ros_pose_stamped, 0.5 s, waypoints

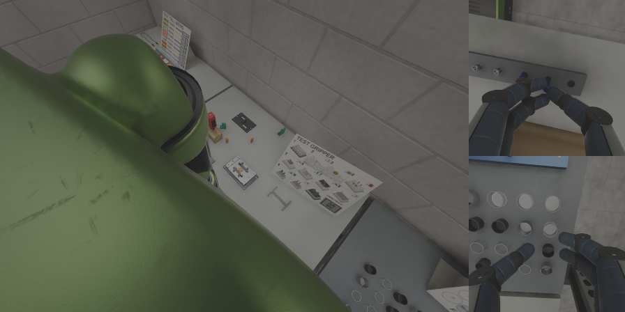R 250 -689 184, 0 0 -100, -99 -17 0, 30, tips 0 -24 146, 12 23 146, -12 23 146. L 237 617 48, -4 -6 -100, -9 99 -5, 0, tips 0 8 145, 12 -9 146, -12 -3 145. Base. Camera 73 46 930, 29 33 -90, 75 -66 0
right_pose: {position: {x: 0.2502, y: -0.6893, z: 0.1839}, orientation: {x: 0.764, y: -0.645, z: -0.002, w: 0.001}}
right_gripper: {position: 0.0297}
right_thumb: {thumb_x: 0.0000, thumb_y: -0.0241, thumb_z: 0.1457}
right_index: {index_x: 0.0115, index_y: 0.0228, index_z: 0.1464}
right_middle: {middle_x: -0.0115, middle_y: 0.0228, middle_z: 0.1464}
left_pose: {position: {x: 0.2372, y: 0.6166, z: 0.0483}, orientation: {x: 0.045, y: -0.998, z: 0.027, w: 0.020}}
left_gripper: {position: 0.0000}
left_thumb: {thumb_x: 0.0000, thumb_y: 0.0082, thumb_z: 0.1447}
left_index: {index_x: 0.0115, index_y: -0.0094, index_z: 0.1465}
left_middle: {middle_x: -0.0115, middle_y: -0.0030, middle_z: 0.1455}
base: {forward: 0.0000, left: 0.0000, turn_left: 0.000}

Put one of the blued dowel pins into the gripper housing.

right_pose: {position: {x: 0.2502, y: -0.6893, z: 0.1838}, orientation: {x: 0.764, y: -0.645, z: -0.002, w: 0.001}}
right_gripper: {position: 0.0305}
right_thumb: {thumb_x: 0.0000, thumb_y: -0.0243, thumb_z: 0.1458}
right_index: {index_x: 0.0115, index_y: 0.0234, index_z: 0.1469}
right_middle: {middle_x: -0.0115, middle_y: 0.0234, middle_z: 0.1469}
left_pose: {position: {x: 0.2646, y: 0.5334, z: 0.0991}, orientation: {x: 0.090, y: -0.995, z: 0.029, w: 0.019}}
left_thumb: {thumb_x: 0.0000, thumb_y: 0.0051, thumb_z: 0.1435}
left_index: {index_x: 0.0115, index_y: -0.0041, index_z: 0.1444}
left_middle: {middle_x: -0.0115, middle_y: -0.0022, middle_z: 0.1452}
base: {forward: -0.0001, left: 0.0000, turn_left: 0.000}
